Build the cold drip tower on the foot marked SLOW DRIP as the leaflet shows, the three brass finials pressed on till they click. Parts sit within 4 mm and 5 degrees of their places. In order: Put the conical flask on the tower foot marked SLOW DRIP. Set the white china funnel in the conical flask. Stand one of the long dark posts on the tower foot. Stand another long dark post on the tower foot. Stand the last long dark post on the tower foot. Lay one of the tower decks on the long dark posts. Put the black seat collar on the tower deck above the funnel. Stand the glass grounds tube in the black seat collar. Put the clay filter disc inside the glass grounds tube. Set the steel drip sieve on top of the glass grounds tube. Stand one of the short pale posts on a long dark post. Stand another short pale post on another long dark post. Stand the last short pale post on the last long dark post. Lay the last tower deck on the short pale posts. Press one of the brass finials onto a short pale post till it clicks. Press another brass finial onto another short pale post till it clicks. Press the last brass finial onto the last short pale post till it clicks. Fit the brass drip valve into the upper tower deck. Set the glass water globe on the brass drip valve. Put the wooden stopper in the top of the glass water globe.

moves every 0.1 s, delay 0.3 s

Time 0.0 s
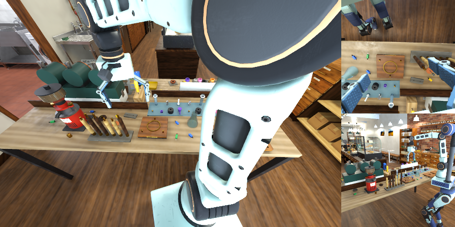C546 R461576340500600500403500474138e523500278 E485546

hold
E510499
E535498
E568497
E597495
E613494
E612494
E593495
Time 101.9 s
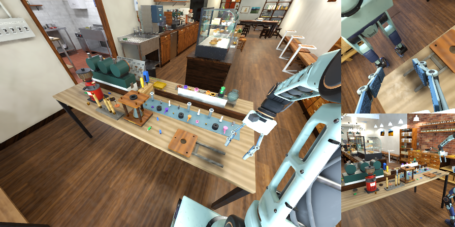C544 R581620317462587468435500576076e566510279 E525544

B491472527
B491470528
B490467530
B489466532
B489465533
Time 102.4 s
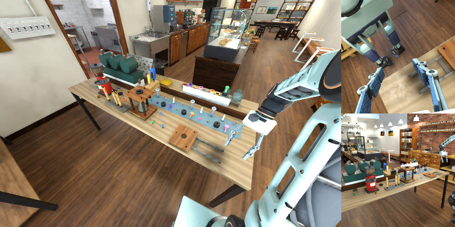C544 R581620317462587468435500576076e566510279 E525544

B488464534
B488463535
B488461536
B488461536
B488461537
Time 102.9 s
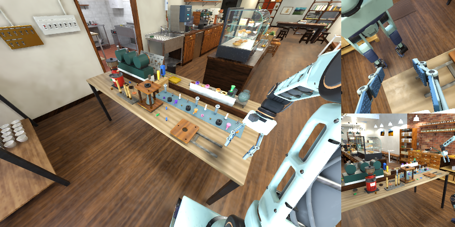C544 R581620317462587467435500576076e566510279 E525544

B488461538
B488461537
B488461536
B488461536
B488461536
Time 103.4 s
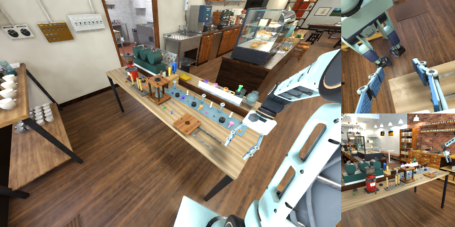C544 R581620317462587468435500576076e566510279 E525544

B488462536
B488464535
B489466532
B490467531
B490468530
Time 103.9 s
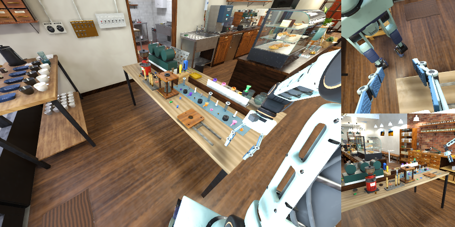C544 R581620317462587468435500576076e566510279 E525544

B490470528
B491473526
B492474524
B492476522
B493479520
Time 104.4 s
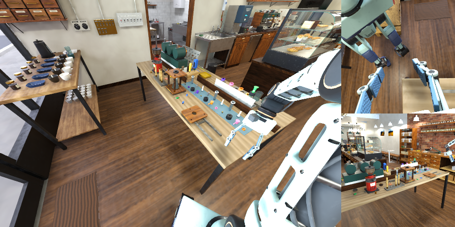C544 R581620317462587468435500576076e565510280 E525544

B494482518
B495485515
B496487512
B497490509
B497493507
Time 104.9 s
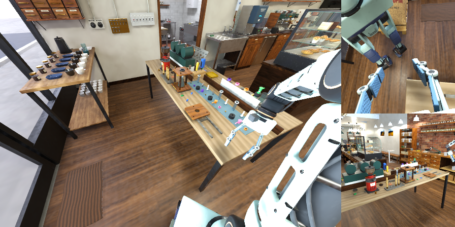C544 R581620317462587468435500576076e566510279 E525544

B498496504
B499498502
B501497504
B502494510
B502489517
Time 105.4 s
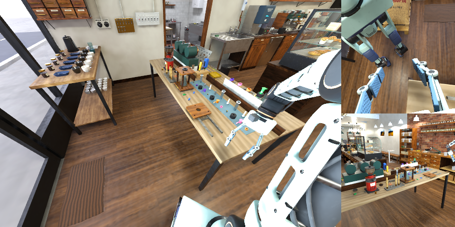C544 R581620317462587468435500576076e566510279 E525544

B502485523
B503481529
B504478535
B505475540
B506471545
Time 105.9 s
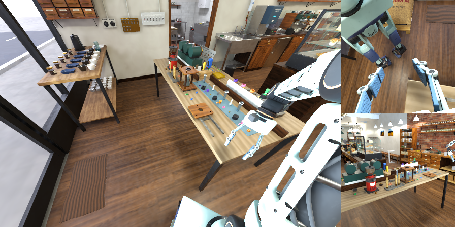C544 R581620317462587468435500576076e566510279 E525544

B507469549
B508467552
B508465555
B508464557
B508463559
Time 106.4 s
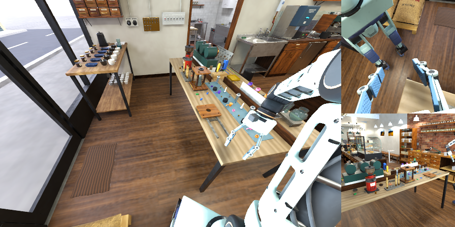C544 R581620317462587468435500576076e565510280 E525544

B508463560
B508464558
B508464557
B508465556
B508466554
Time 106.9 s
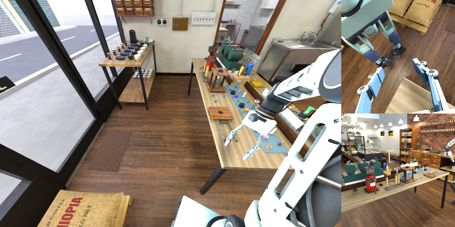C544 R581620317462587467435500576075e565510279 E525544

B507469550
B506471547
B505474542
B505476537
B504480532
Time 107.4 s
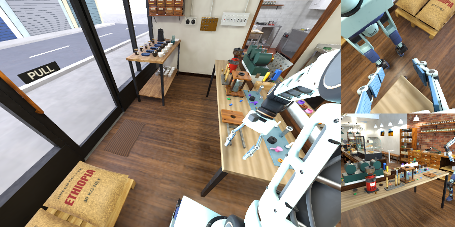C544 R581620317462587467434500576076e565510279 E525544

B503484526
B502488520
B502491513
B501496506
B500498501
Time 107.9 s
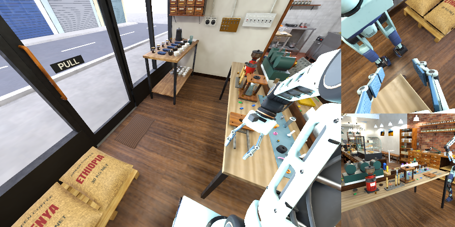C544 R581620317462587468435500576075e565510279 E525544

B501495500
B503489500
B504484500
B505480500
B506475500
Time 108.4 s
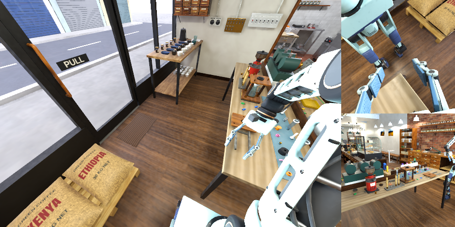C544 R582620317462587468435500576076e566510279 E525544

B506471500
B507469500
B508467500
B508465499
B509463499
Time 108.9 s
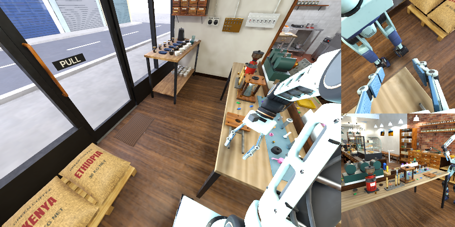C544 R581620317462587468435500576076e566510279 E525544

B509463500
B508465500
B508467500
B508469500
B507471500
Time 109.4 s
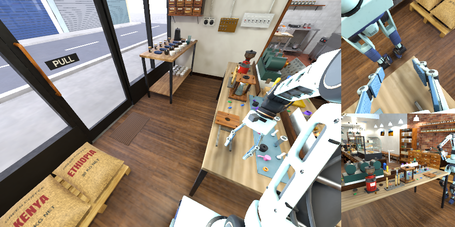C544 R581620317462587468435500576076e565510279 E525544

B505475500
B505479500
B504484499
B503489499
B501494500
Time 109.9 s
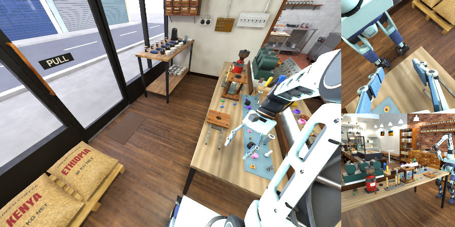C544 R581620317462587468435500576076e565510279 E525544

B503496501
B512492500
B526484499
B537477499
B542473500
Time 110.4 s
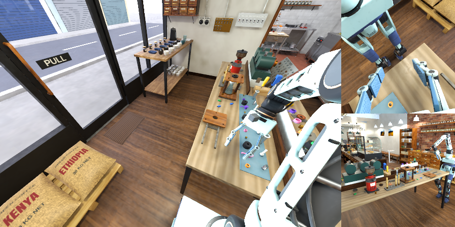C544 R581620317462587468435500576076e566510280 E525544

B541473500
B534478500
B521487500
hold
hold
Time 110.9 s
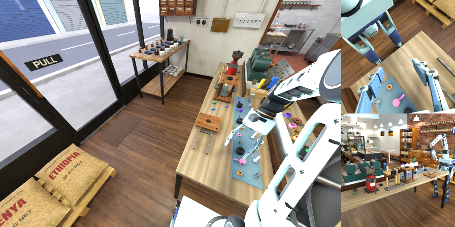C544 R581620317462587468435500576076e565510279 E525544

hold
hold
hold
hold
R508498499501501499500
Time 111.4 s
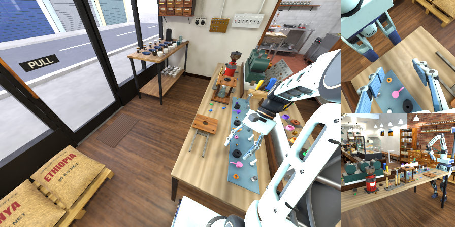C544 R581620317462587468435500576076e566510280 E525544

R518496498501502498500
R530493497502503498500
R541491496503504497500
R549490494503505496500
R550489493503506495500
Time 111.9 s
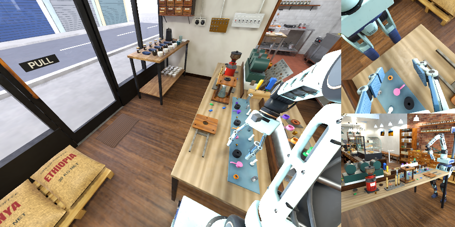C544 R585619316463588469436500577076e566510279 E525544

R551489494504506494500
R551489494503505495500
R552489494503505495500
R552489495503506494500
R552488494503506494500
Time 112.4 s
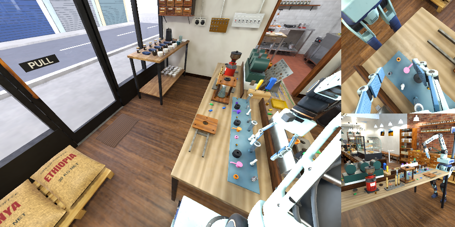C544 R611613314467592478443499582076e573511277 E525544

R550489494503505494500
R551489494503505494500
R551489494503505494500
R552490494503506494500
R551491495502506494500
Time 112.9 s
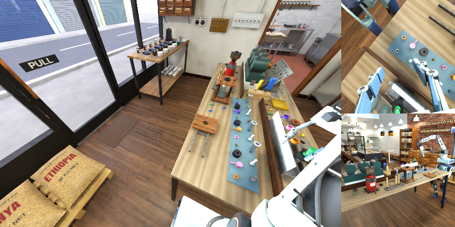C544 R639607310475596487452500588076e583516277 E525544

R552493495502506494500
R553497494503506494500
R553502494503506493500
R552508494502506493500
R548517495502506493500
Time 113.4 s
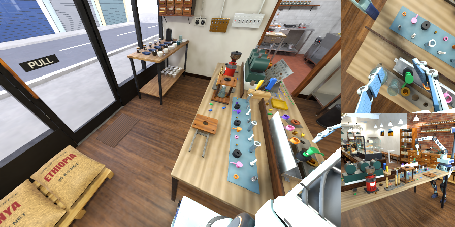C544 R668601307483598493462500593076e598526278 E525544

R545527496502505494500
R537537497502505494500
R527544498501504495500
R516545499501503496500
R509545500501502497500
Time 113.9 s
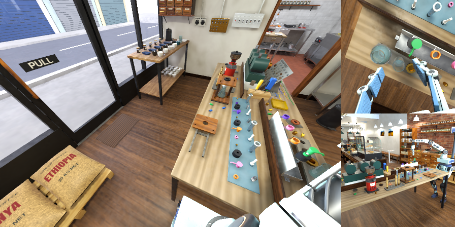C544 R695608304494600498473500596076e616545276 E525544

R503536501
R500524501
R499511501
hold
hold
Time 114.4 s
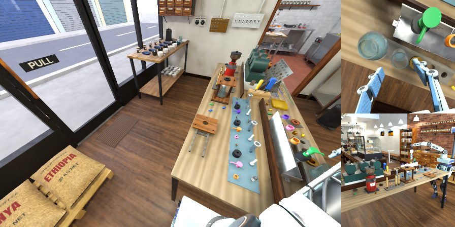C544 R703631303499600500478500597076e620553277 E525544

hold
R500505501
R500511502
R499518503500501499500
R500521502
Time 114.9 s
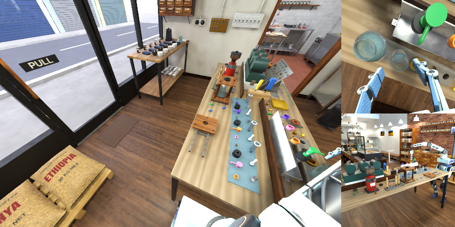C544 R703634303500600500477500597075e620553278 E525544

R500522501500500500500
R500520500
R500516500
R500511500
R500507500
